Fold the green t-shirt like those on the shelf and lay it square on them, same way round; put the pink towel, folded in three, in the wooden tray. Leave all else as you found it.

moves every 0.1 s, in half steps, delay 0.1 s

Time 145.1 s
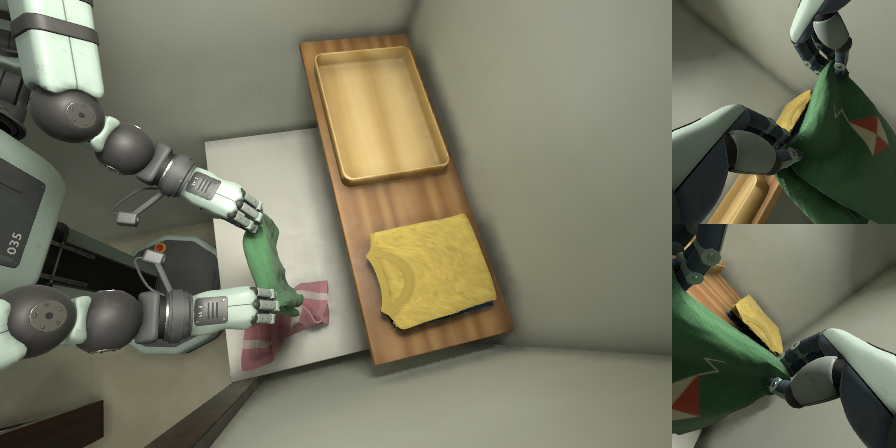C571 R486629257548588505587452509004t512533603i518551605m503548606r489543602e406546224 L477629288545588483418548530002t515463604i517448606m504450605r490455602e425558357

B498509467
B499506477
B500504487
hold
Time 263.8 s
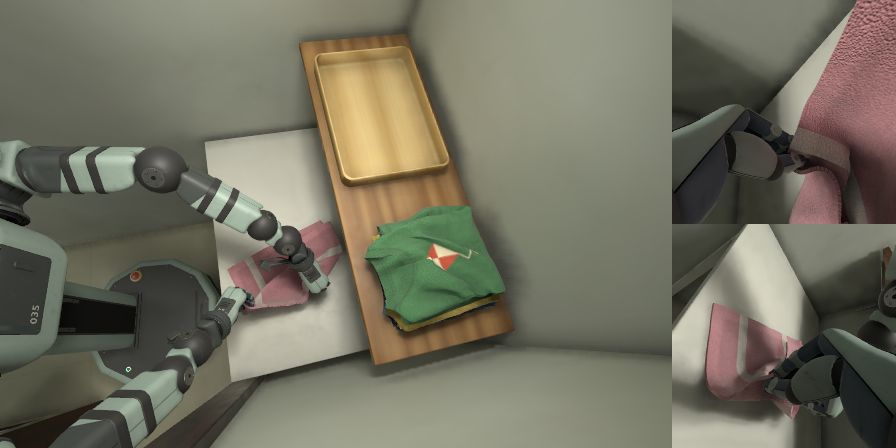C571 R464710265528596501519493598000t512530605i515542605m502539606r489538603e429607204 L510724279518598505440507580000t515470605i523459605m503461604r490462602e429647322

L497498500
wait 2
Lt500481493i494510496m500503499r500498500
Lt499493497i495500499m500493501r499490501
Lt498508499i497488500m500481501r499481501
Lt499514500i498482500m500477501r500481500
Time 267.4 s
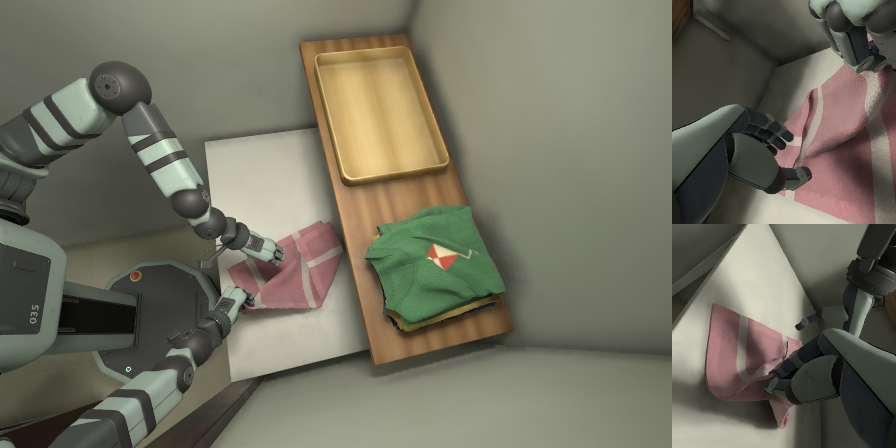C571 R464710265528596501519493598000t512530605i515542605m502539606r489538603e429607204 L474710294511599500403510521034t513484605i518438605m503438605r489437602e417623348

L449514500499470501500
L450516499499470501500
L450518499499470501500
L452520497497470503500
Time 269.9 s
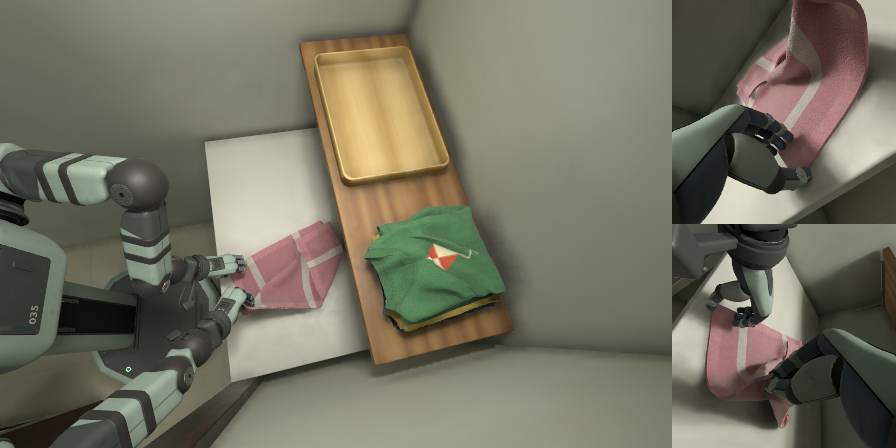C571 R464710265528596501519493598000t512530605i515542605m502539606r489538603e429607204 L451734288507600503407508464034t513484605i518438605m503438605r489437602e427634308

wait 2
L500502500
hold
L497504500
L497504500
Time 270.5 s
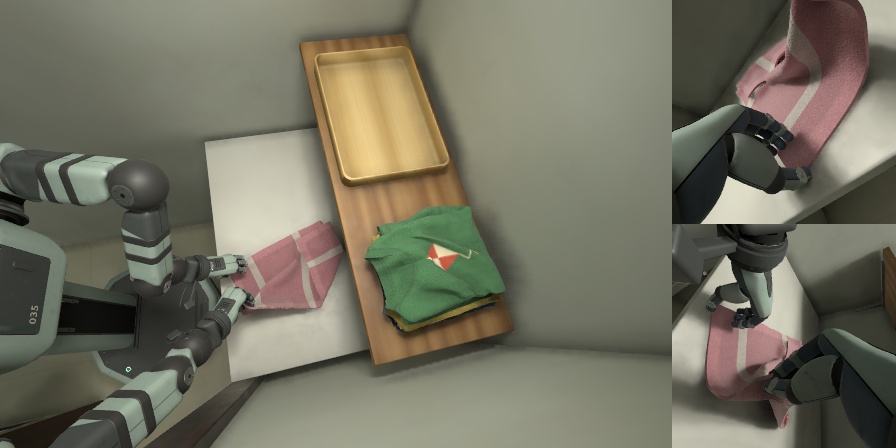C571 R464710265528596501519493598000t512530605i515542605m502539606r489538603e429607204 L451735288507600502407508464034t513484605i518438605m503438605r489437602e427634307

L497504500
L499504501
hold
L499502501
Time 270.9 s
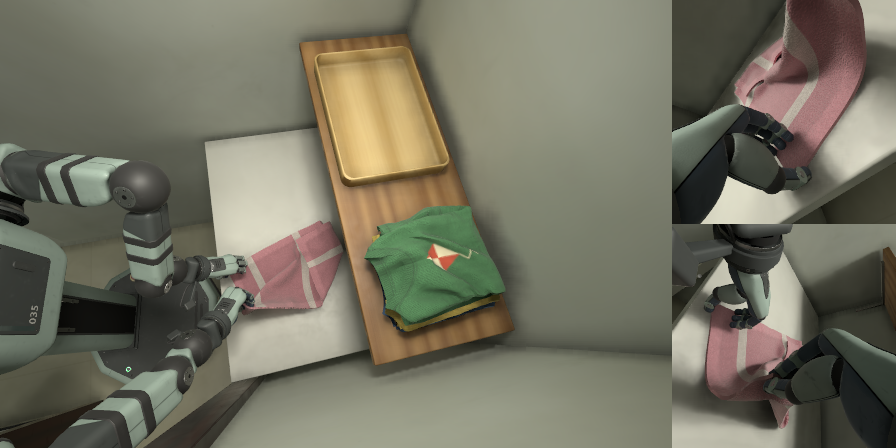C571 R464710265528596501519493598000t512530605i515542605m502539606r489538603e429607204 L451736288507600502407508464034t513484605i518438605m503438605r489437602e428635307

L497504500
L497504500
L499502501
L499504501t500499500
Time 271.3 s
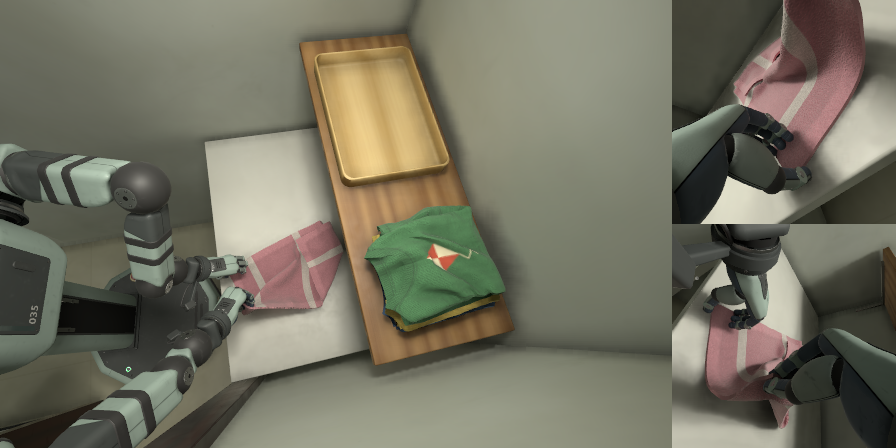C571 R464710265528596501519493598000t512530605i515542605m502539606r489538603e429607204 L451736288507600502407508464034t513484605i518438605m503438605r489437602e428635307

hold
hold
Lt500496500i500504500m500503500r500504500
L500502503t500495500i500505500m500505500r500505500
L503502503i500506500r500505500
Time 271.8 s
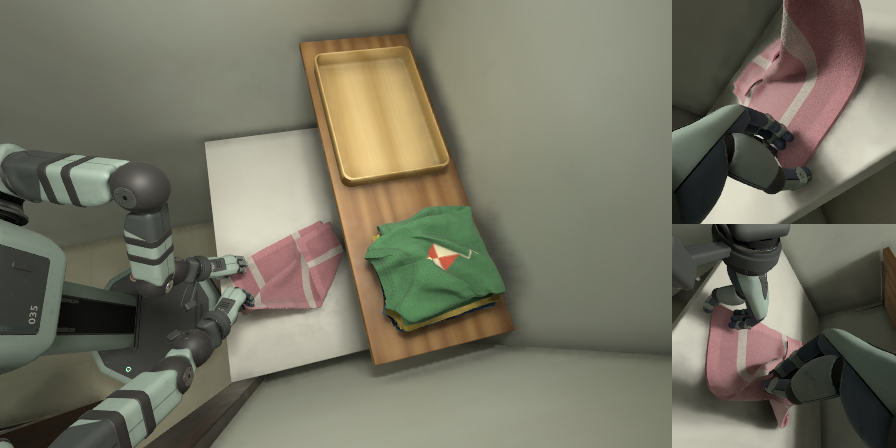C571 R464710265528596501519493598000t512530605i515542605m502539606r489538603e430607204 L451737288507600502407507464030t513483605i518440606m503440605r489440602e428635308

L503502503t500495500i500506500m500505500r500505500
L503504503t500495500i500506500m500505500r500505500
Lt500495500i500506500m500505500r500505500
L500502503t500494500i500506500m500505500r500505500
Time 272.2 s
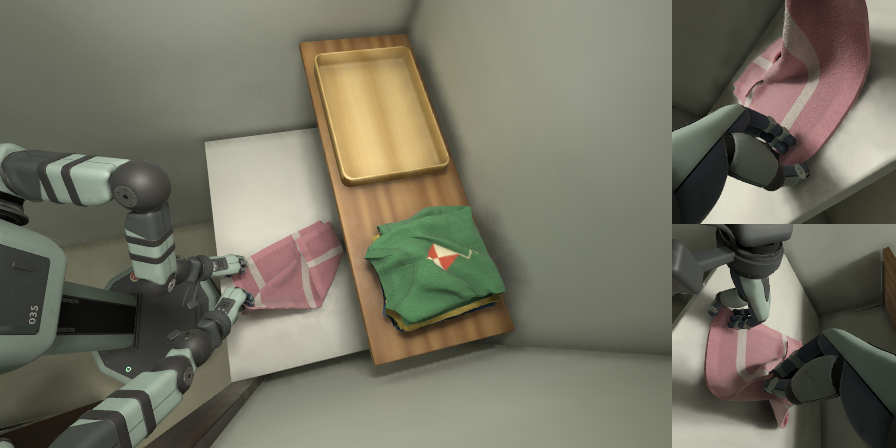C571 R464710265528596501519493598000t512530605i515542605m502539606r489538603e430607204 L452736288507600503407508464021t513479605i518447606m503446605r489446602e428635308

L502502504t500494499i500507499m500505500r500505500
L503504503t500494499i500507499m500505500r500506500
L500502503t500494500i500507500m500505501r500506500
L499502501t500496500m500504500r500506500
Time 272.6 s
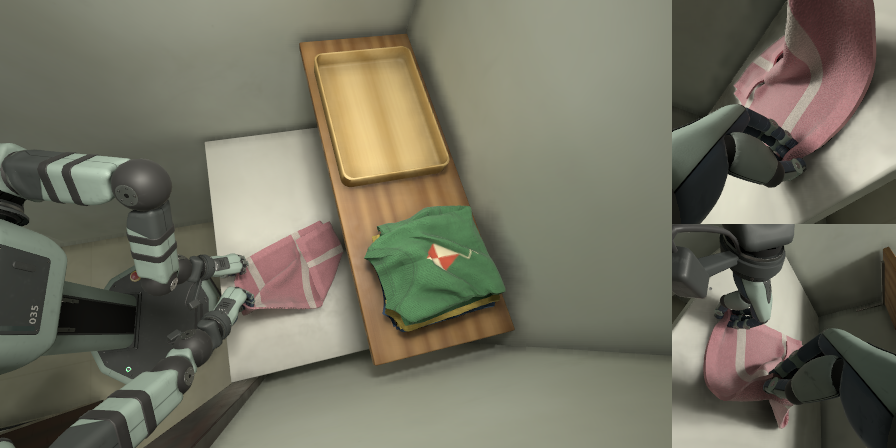C571 R464710265528596501519493598000t512530605i515542605m502539606r489538603e430607204 L454737289508600503407508464009t513473604i518452605m503451605r489452602e428635308

L499504501t500496500i500506499m500505500r500506500
L499504501t500494500i500508498m500506500r500506500
L499504501t500493500i500505499r500506500
Lt500497499i500502499m500506499
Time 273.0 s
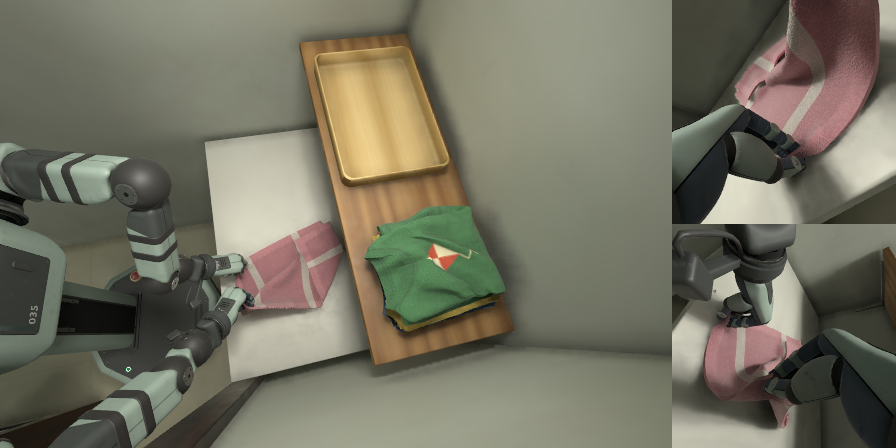C571 R464710265528596501519493598000t512530605i515542605m502539606r489538603e429607204 L454736289508600503407508464004t512473606i518456606m503456606r489460603e428635309

Lt501490497i499505498m500503498
Lt501482494i498509496m501506497
Lt502474491i498512495m501507497
L494502500t503474491i499512495m501507497
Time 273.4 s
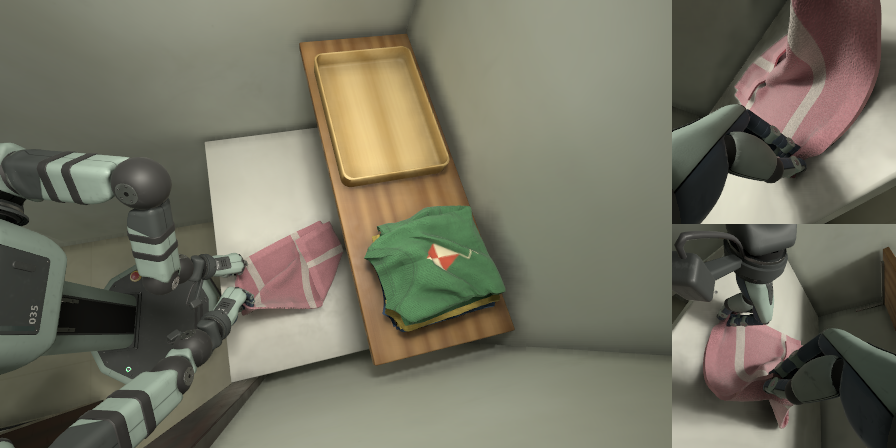C571 R464710265528596501519493598000t512530605i515542605m502539606r489538603e429607204 L454736289508600503407508464002t512473606i516459605m503457605r489462603e428635309

hold
hold
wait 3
R499494501501504501500 L496494502
R501490501503508503500e500500492 L496482504499502501500
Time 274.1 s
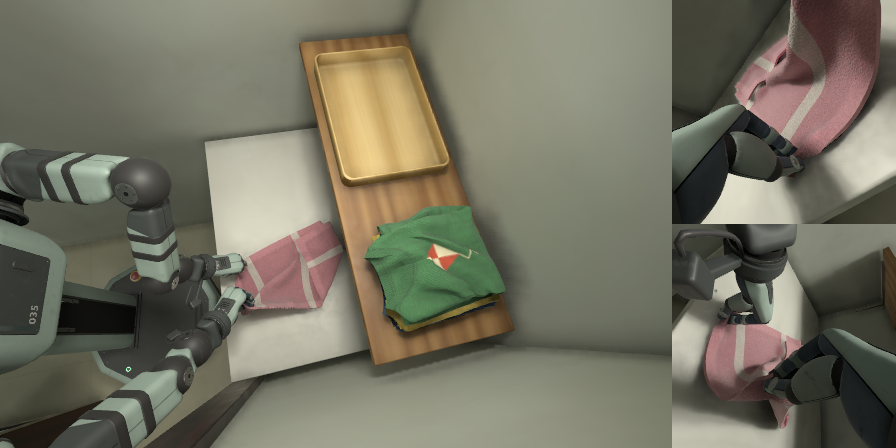C571 R464710265528596501519493598000t512530605i515542605m502539606r489538603e429607204 L454736289507600503407508464002t511472606i514458605m504457606r489462603e428635309

R501484501504512501500e497496489 L498468509
R501478499504516501500 L498456511500504500500
R503472500506522503500 L497446519500506500500
R506466500507524504500 L497440524500506500500
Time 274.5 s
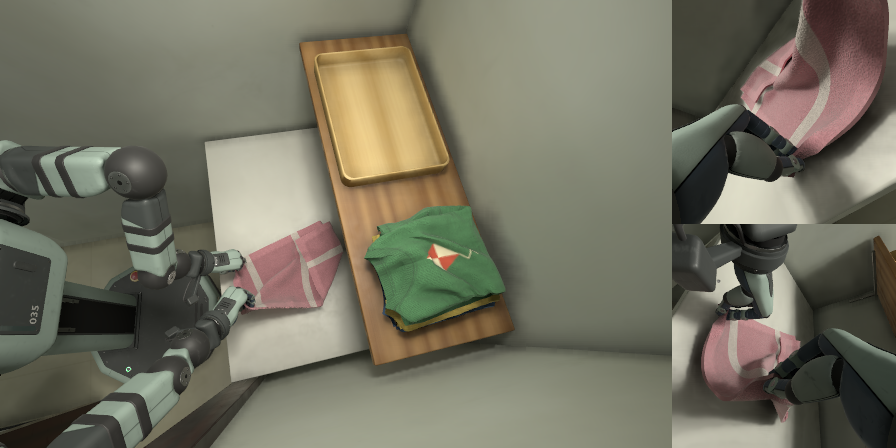C571 R465707265527596502527491596000t512530605i515542605m502539606r489538603e428605202 L454730291507600502406507466001t511472606i514458605m504458606r489462603e427629312

R505464497507524504500 L497440530501506499500
R507464495507524504500 L501442535501506499500
R507462495509524502500 L502444537500504497500
R505462494509522502500 L505444537500504497500
